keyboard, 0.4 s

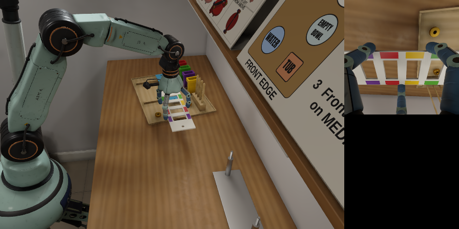R -5 636 857, 0 100 1, 30 -1 95, 108, tips 0 -60 147, 51 27 147, -59 34 146. Base. Camera 756, 0 62 79, 100 0 0

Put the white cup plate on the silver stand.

> d48 r12 s101 e2 x15 index 0 2 1
